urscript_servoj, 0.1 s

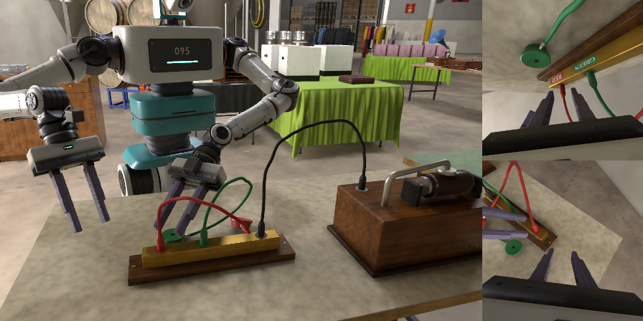R joints 27 68 -27 113 -117 70 19, 510 -355 922, 49 12 -87, 24 -97 0, 44. L joints 70 5 -97 78 -148 27 -133, 553 -208 887, 48 -70 -54, 83 56 1, 44. Torso joints 384. Base. Camera 1171 -403 1280, -80 48 -35, 51 86 1
servoj([0.4711, 1.1918, -0.4774, 1.9732, -2.0383, 1.2228, 0.3273]) # right
rq_move(167) # right
servoj([1.2165, 0.0896, -1.6966, 1.3548, -2.5846, 0.4737, -2.3228]) # left
rq_move(167) # left
set_torso([0.384])
set_base([0.000, 0.000, 0.0000])

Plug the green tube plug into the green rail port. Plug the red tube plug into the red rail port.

servoj([0.4706, 1.1920, -0.4775, 1.9732, -2.0392, 1.2225, 0.3276]) # right
servoj([1.2449, 0.1803, -1.6699, 1.5361, -2.6004, 0.5648, -2.2882]) # left
